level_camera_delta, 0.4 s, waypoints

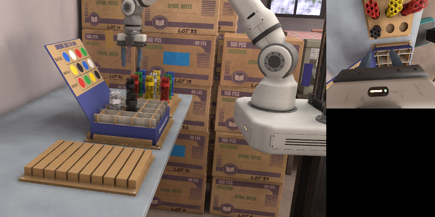R -120 239 1456, 0 100 -1, 98 0 -18, 53. Base. Camera 447, 1 28 96, 100 -4 0

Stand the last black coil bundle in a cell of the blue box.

R494529549501499501500 B500500500
